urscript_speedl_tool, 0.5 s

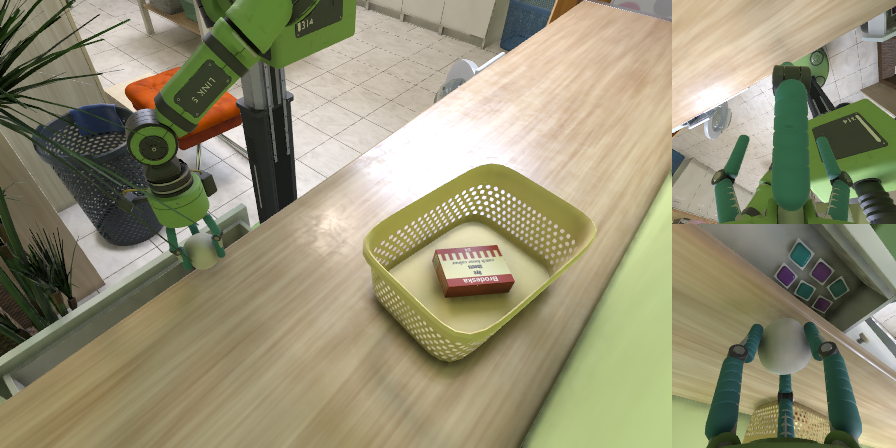R -228 567 459, 11 99 -9, -42 13 90, 54. L 183 190 886, 0 100 0, -67 0 -74, 102. Camera 1533, 1 73 68, 100 -2 0

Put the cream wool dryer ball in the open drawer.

speedl(in_tool([0.190, 0.046, 0.033, 0.03, -0.03, 0.96]), a=5) # right
rq_move(127) # right
speedl(in_tool([0.000, 0.000, 0.000, 0.00, 0.00, 0.00]), a=5) # left
rq_move(0) # left
